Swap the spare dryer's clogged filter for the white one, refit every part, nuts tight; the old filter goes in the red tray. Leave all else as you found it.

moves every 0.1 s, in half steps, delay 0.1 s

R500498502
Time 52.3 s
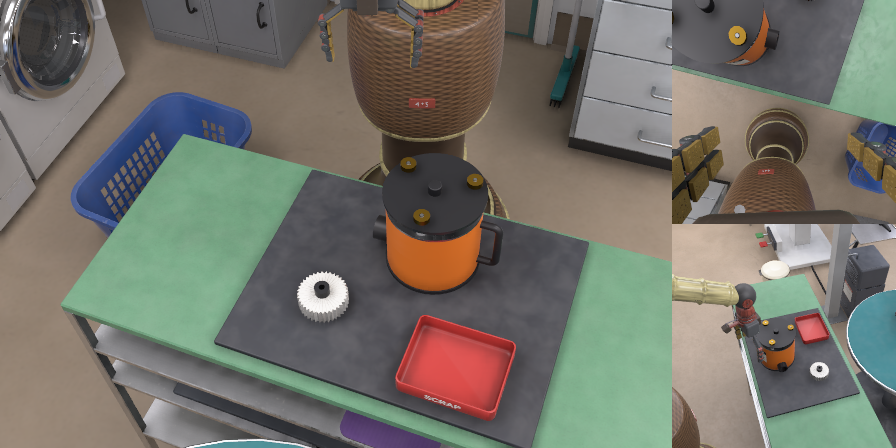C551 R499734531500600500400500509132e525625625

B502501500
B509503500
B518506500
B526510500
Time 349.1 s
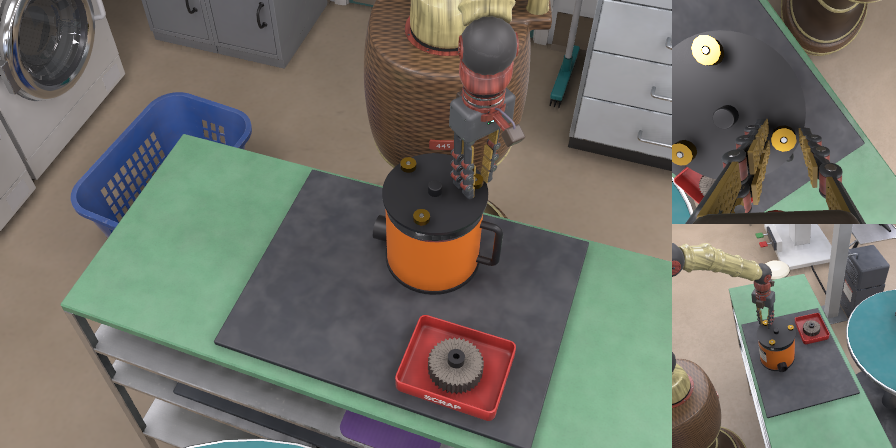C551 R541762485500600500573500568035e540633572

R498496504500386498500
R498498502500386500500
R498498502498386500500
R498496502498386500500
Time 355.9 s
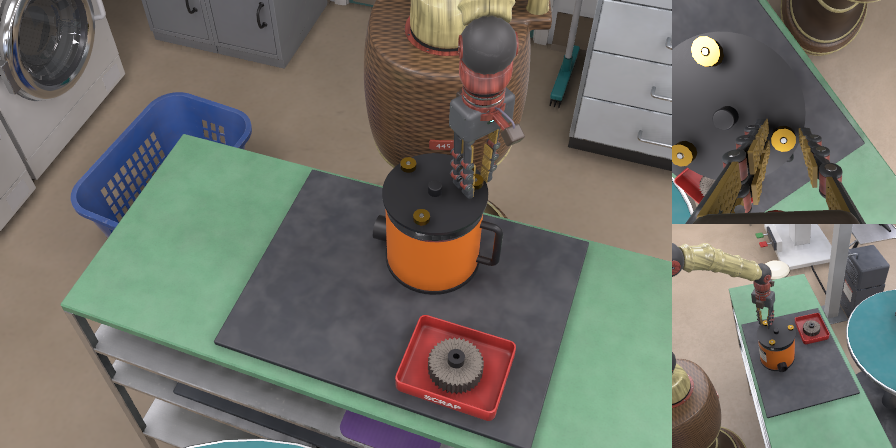C551 R541762485500600500573500568035e540633572

R498498502500388498500
R498498504500388500500
R498498504500388500500
R498496502498388500500
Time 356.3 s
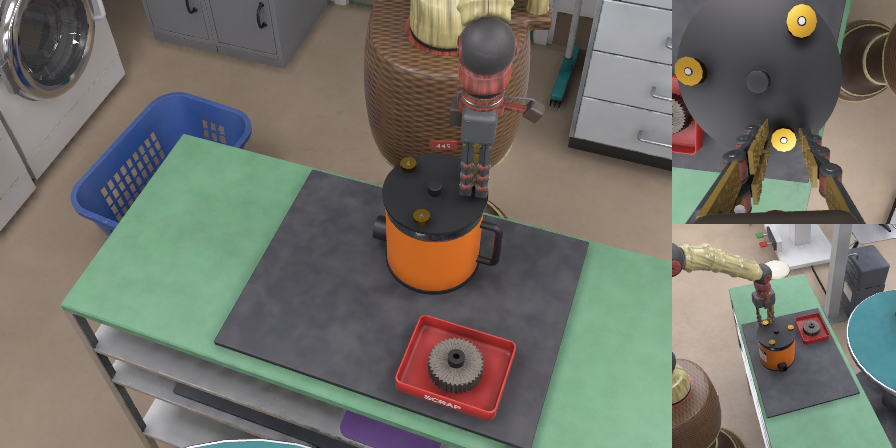C551 R541762485500600500500500600035e540633572

R496496502498388500500
R496496502500386500465
R498496502500386500500
R498498502500396500500
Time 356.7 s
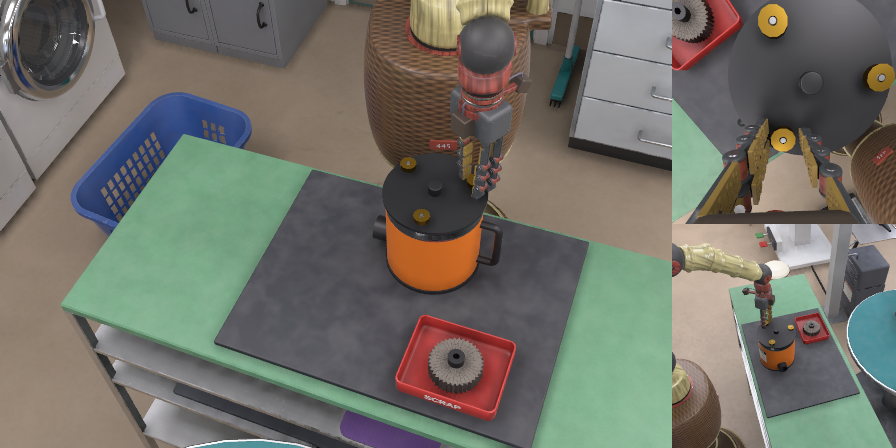C551 R540762485500600500426500567035e540633572

R498498502500434500500
R498496502500474500500
hold
hold
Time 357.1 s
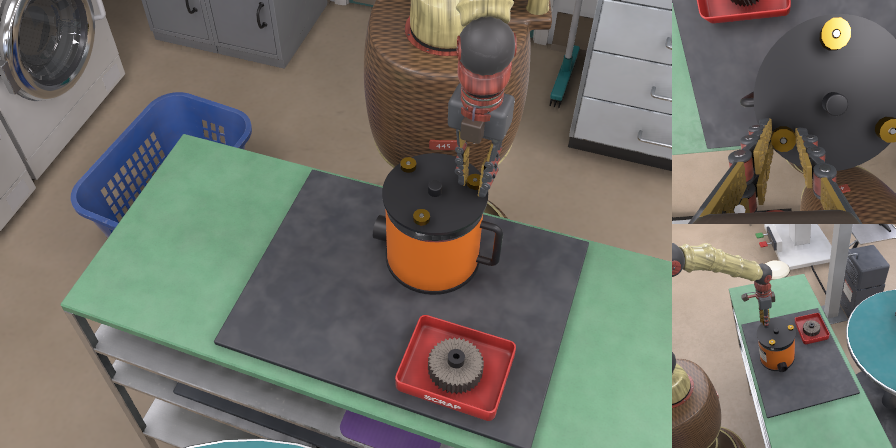C551 R540762485500600500409500542026e540633571

hold
hold
R500496504500540500500
R500496504500578500500
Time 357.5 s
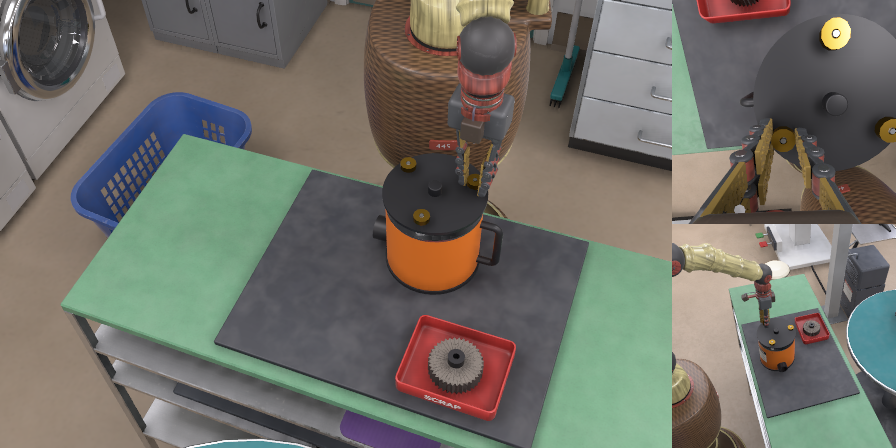C551 R540762485500600500415500552025e540633571

R500496504500592500500
R500496504500594500500
R500496504500594500500
R500496502500594500500
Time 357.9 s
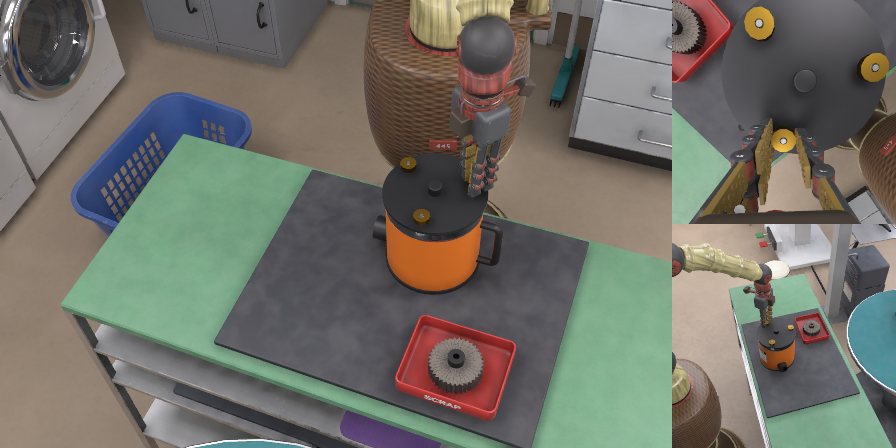C551 R540762485500600500474500597025e540633572

R500496502500594500500
R500496502500594500500
R500496502500584500500
R500496502500572498500
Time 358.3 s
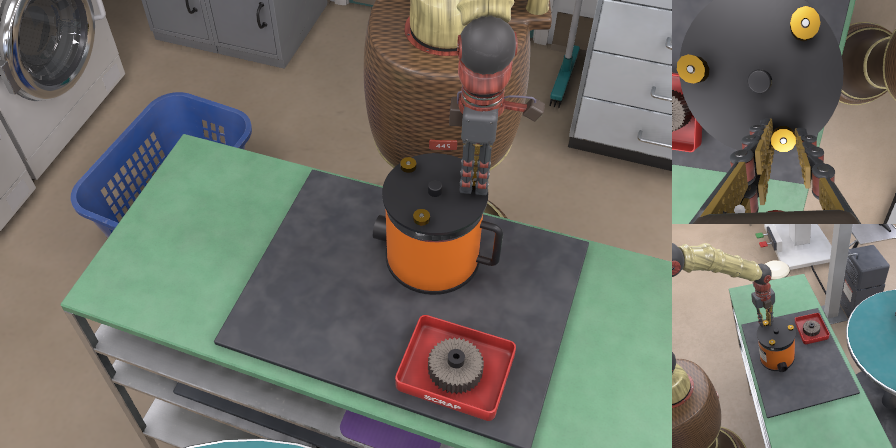C551 R541762485500600500531500595025e540633572

R500496502500558498500
R500496502500546500500
R498496502500526500500
R498496502500510498500
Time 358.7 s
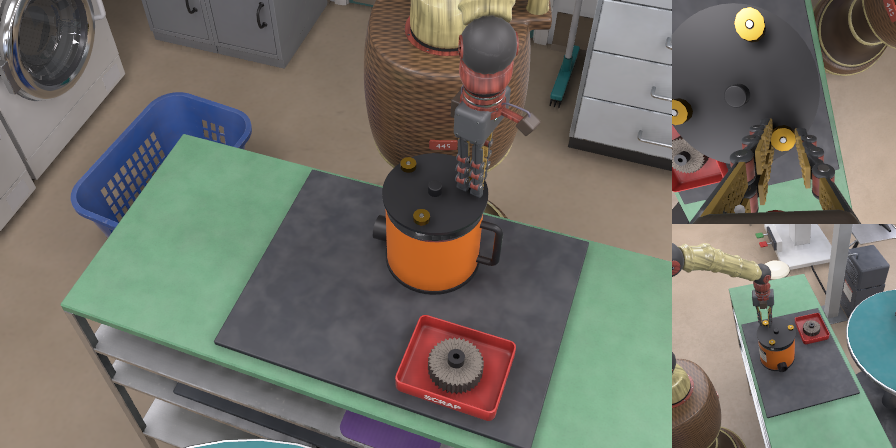C551 R541762485499600500560501580025e540633572

hold
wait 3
R496494502
hold
hold
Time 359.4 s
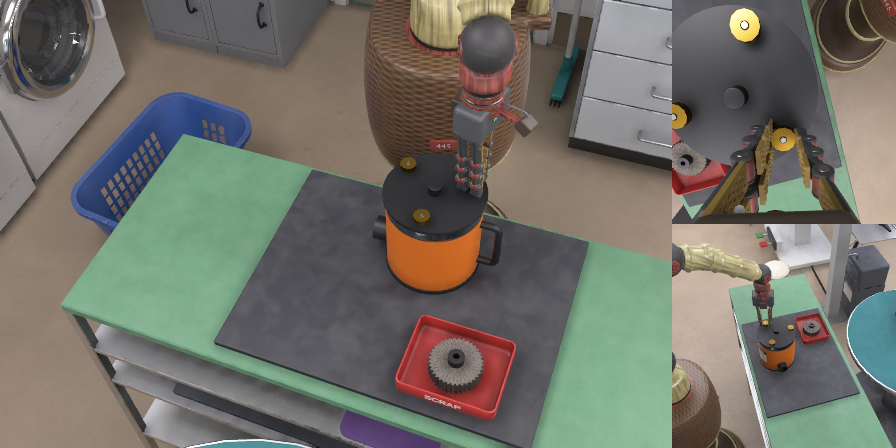C551 R541762485500600499560500580025e540633572

R496494502502524500500
R496494502502542500500
R496494504500534500500
hold
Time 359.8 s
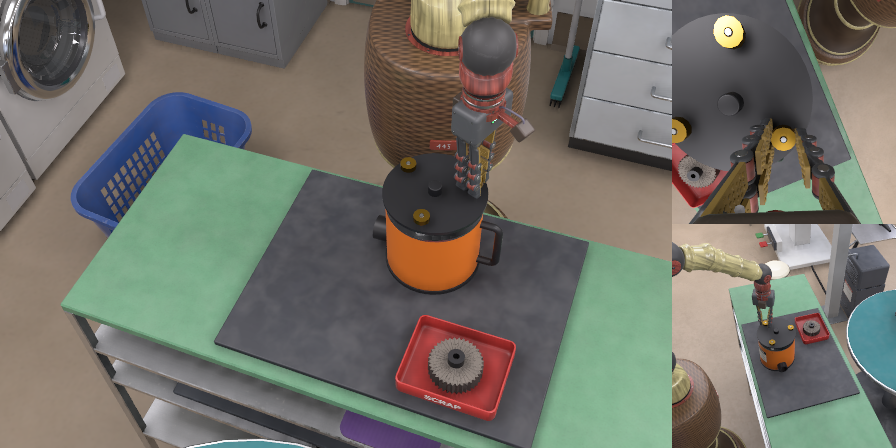C551 R541762484500600500575500567025e540633572

hold
hold
R498496504500500500500
hold
hold
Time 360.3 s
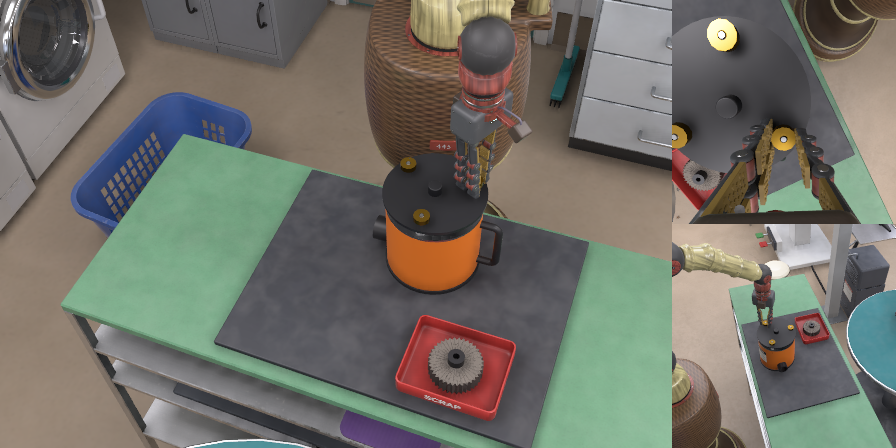C551 R541762484500600499575500566024e540633572

hold
R498498502
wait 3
R498498502500500500510
hold
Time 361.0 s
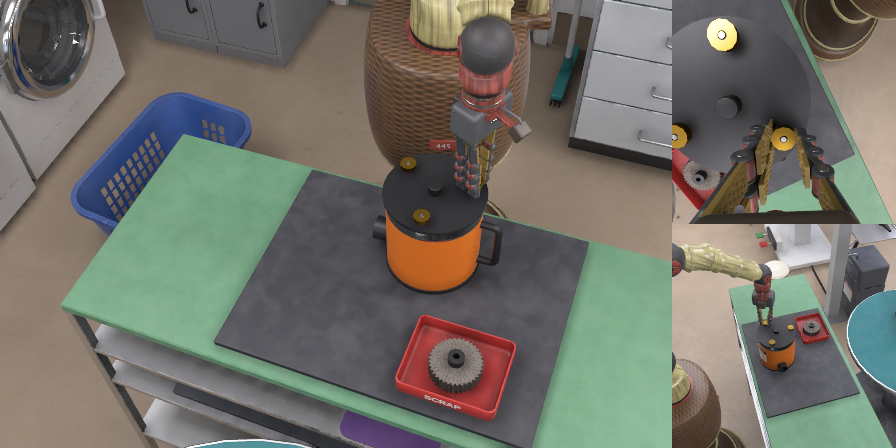C551 R541762484500600500575500566024e540633571

hold
hold
hold
hold
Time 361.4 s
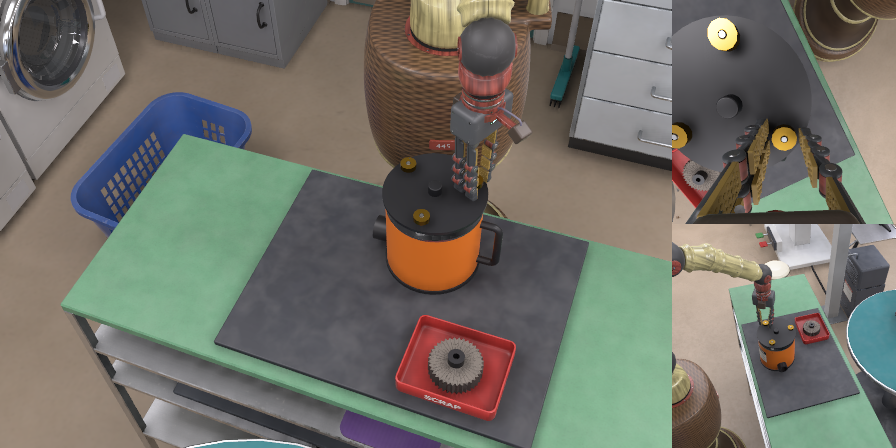C551 R541762484500600500575500566035e540633571

R498490504
R498466504500502500500
R496440506500496500535
R496418510500470500500
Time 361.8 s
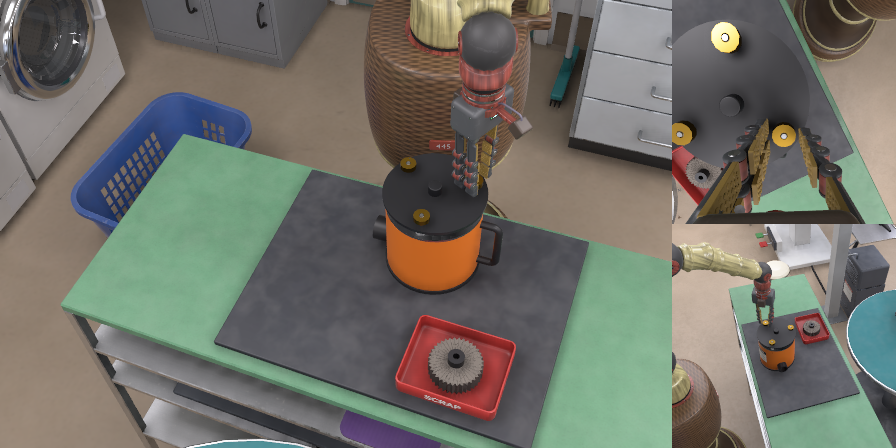C551 R541756484500600499574500567035e540631575

R497410518500444500500
R496406532500432500500
R498416550502430500500
R497438562502436500500
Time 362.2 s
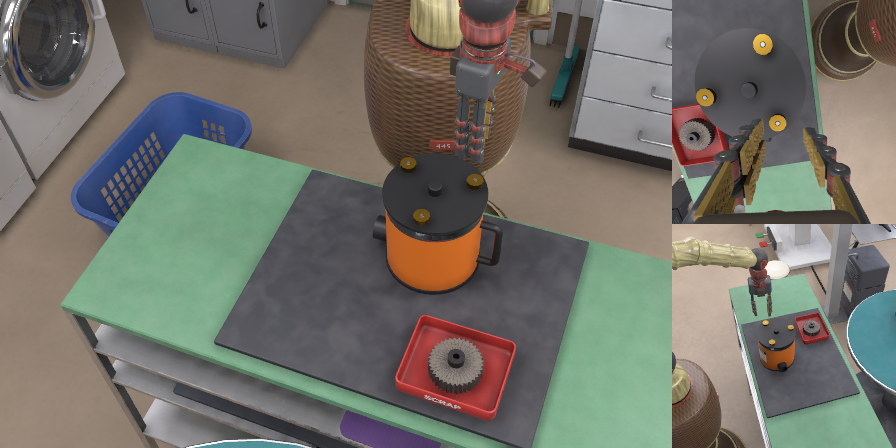C551 R540738491500600499538500593054e540627588

R497462564502446500500
R497482554502460500500
R498492538500474500500
R499498520500486500500
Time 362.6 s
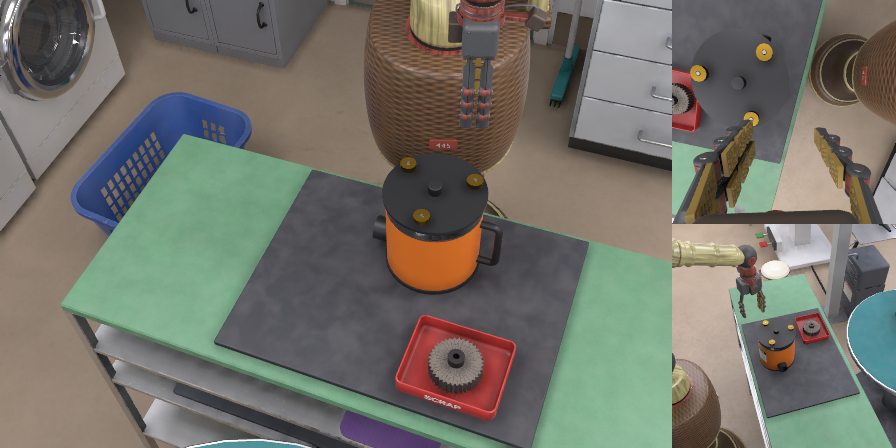C551 R540733502500600499507501600070e540625600

R498498508502496500500
hold
hold
hold
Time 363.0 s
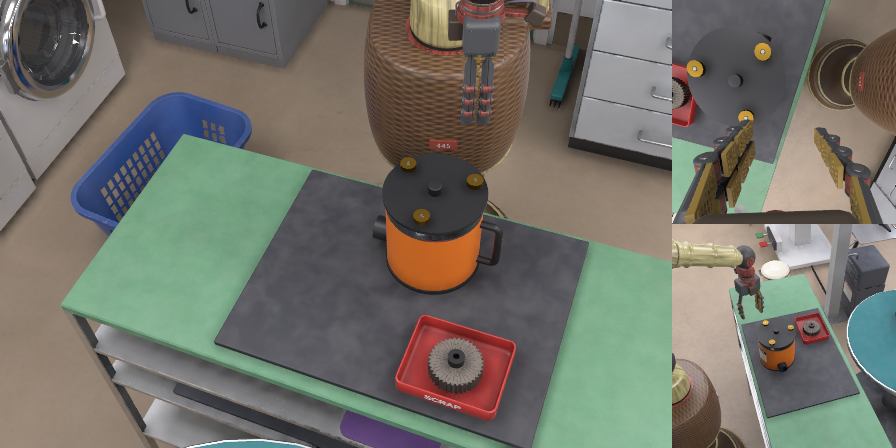C551 R540733502500600500505500600070e540625600

hold
hold
R498498502
hold
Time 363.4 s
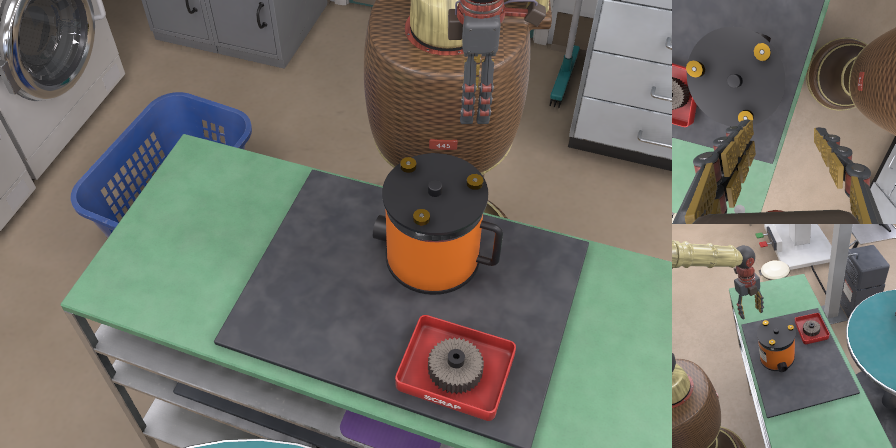C551 R540733502500600500505500600070e540625600

hold
hold
hold
hold
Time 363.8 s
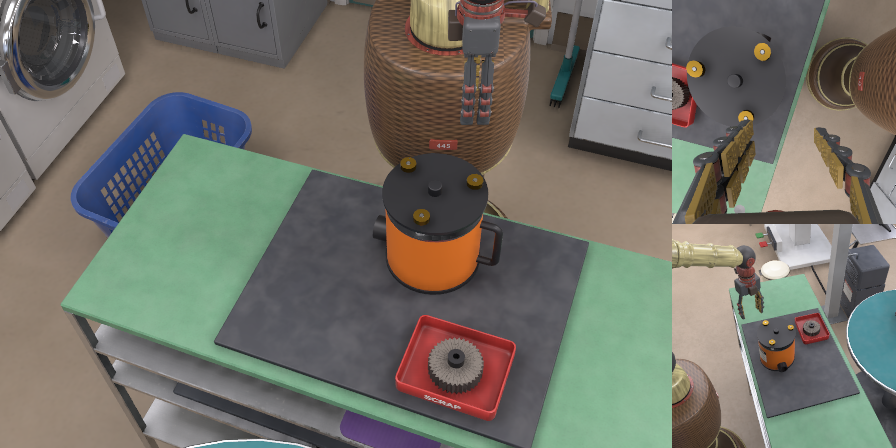C551 R540733502500600500505500600070e540625600

hold
hold
hold
hold
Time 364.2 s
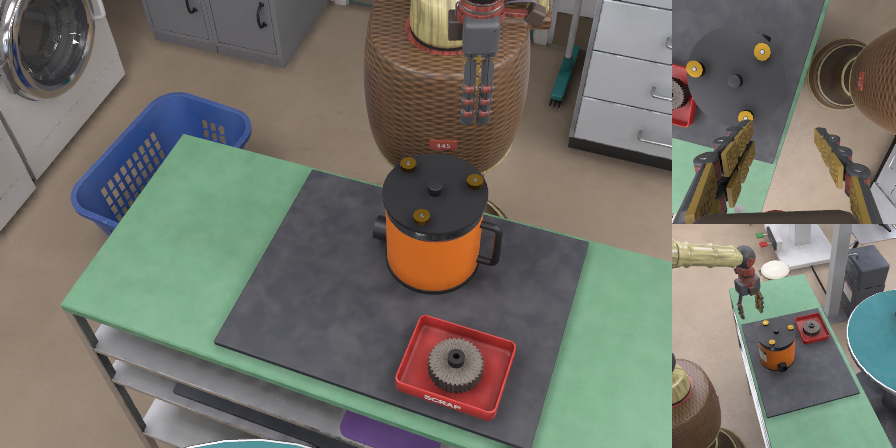C551 R540733502500600500505500600070e540625600

done
